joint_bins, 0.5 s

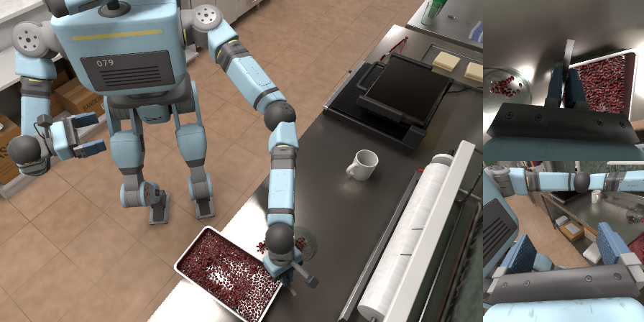R joints 36 16 -21 116 -72 77 -34, 465 -54 378, -29 95 -7, 96 29 -5, 94. L joints 70 30 -67 48 -122 74 39, 840 412 98, 26 11 -96, 39 -92 0, 9. Torso joints 390. Camera 1101 253 1023, -59 8 -80, 15 99 0

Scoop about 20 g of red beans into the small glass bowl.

128 128 128 128 128 128 128 255 126 140 133 114 143 116 73 0 128
